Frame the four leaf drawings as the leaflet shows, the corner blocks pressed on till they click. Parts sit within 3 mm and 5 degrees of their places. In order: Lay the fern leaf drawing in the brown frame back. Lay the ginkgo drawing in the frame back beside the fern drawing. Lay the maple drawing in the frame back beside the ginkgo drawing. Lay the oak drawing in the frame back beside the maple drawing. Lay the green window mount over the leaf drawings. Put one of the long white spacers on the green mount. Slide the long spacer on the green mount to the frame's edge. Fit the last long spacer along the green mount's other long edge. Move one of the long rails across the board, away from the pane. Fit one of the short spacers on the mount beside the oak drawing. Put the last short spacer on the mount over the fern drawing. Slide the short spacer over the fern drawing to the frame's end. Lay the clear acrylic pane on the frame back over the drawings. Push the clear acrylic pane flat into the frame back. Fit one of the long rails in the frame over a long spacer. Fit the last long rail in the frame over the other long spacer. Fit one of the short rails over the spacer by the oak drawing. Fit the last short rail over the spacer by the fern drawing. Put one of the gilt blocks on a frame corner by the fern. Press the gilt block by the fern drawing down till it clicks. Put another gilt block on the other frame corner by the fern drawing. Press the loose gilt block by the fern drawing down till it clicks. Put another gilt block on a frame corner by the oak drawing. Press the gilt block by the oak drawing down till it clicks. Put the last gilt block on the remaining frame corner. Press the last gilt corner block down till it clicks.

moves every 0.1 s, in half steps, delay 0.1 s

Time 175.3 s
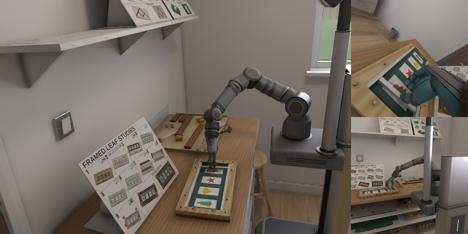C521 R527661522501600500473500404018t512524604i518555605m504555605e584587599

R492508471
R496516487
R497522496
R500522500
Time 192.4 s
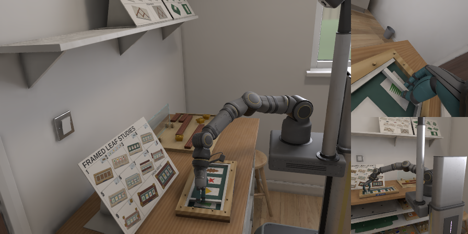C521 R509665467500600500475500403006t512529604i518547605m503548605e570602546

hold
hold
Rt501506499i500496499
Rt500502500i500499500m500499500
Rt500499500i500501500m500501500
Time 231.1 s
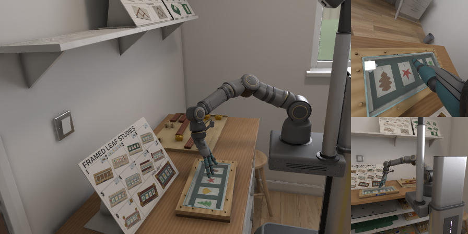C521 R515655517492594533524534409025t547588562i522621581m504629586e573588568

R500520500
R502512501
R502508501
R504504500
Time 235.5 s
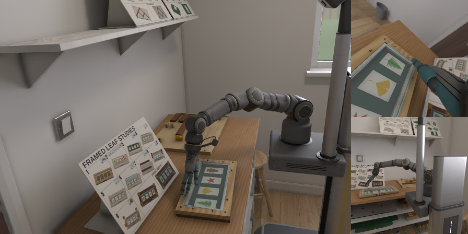C521 R504656486513597523451526417025t547587562i522621581m503628586e572597544

R500530504
R501522503
R501516503
R504508502
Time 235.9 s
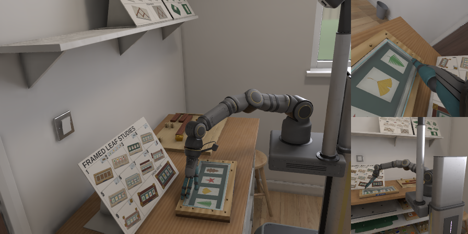C521 R504661487513597523451526417025t547587562i522621581m503628586e571598545

R506502501
R509500500
R509498500
R509498500
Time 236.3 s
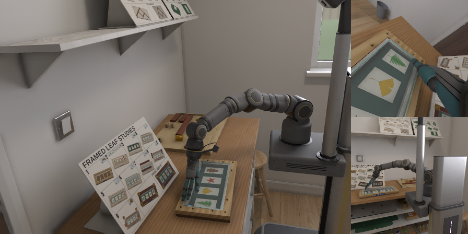C521 R505662486513597523451526417025t547587562i522621581m503629586e571598545

R509498500m501500501
R509498500m501500500
hold
R506498501m500501499
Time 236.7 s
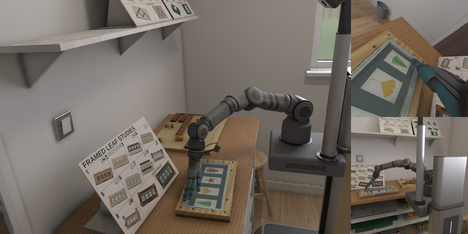C521 R506662486513597523451526417025t547587562i522621581m503629586e572596546

Rm501500500
R502494501m500500501
R501484503
R503464504
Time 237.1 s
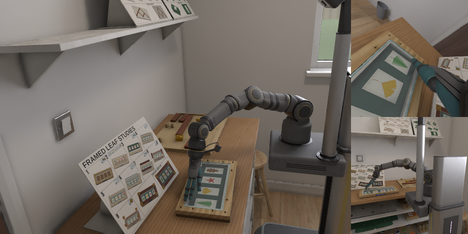C521 R507661486513597523451526417025t547588562i522621581m504629585e572596546

R506448505e503480511
R506456505m500500499
Rm500499500
hold
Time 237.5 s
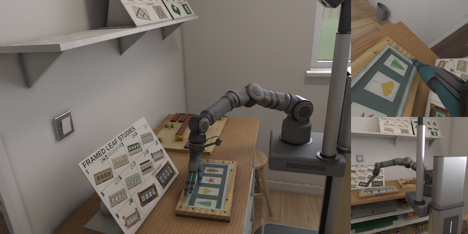C521 R507655487513597522451526417025t547587562i522621581m504629586e573593548

hold
Rm500501500
R501498503
hold
Rm500500499
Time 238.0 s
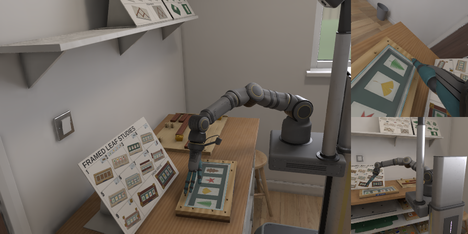C521 R507654487513597522451526417025t547587562i522621581m504630585e573593548

Rm500499500
hold
Rm500499500
Rm500499500
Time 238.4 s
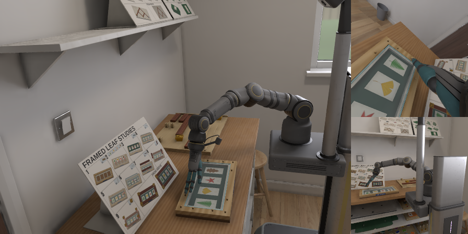C521 R507654487513597522451526417024t547587562i522621581m504627589e573593548

Rt502498501i500499500
Rt515485509i499493508m500497502
Rt518461525i497481517m500486509
Rt501437537i496474519m500474512
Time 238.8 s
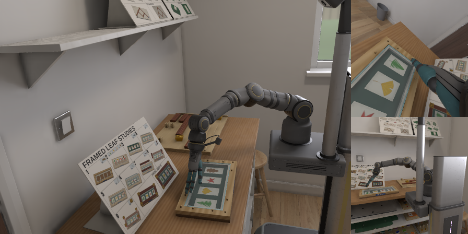C521 R507654487513597523451526417024t551584564i522618584m504623593e573593548

Rt466424535i497480513m500472510
Rt453438520i498488506m500483504
Rt463462505i499493503m500492501
Rt479484499m500496500
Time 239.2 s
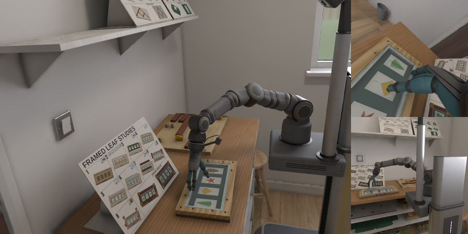C521 R507654487513597522451526417073t535508606i518594602m504594605e573593548

Rt490492497
hold
R498496517500504500500t497506500i500491501m500494500
R495490545499510502500t499513501i500486501m500489500
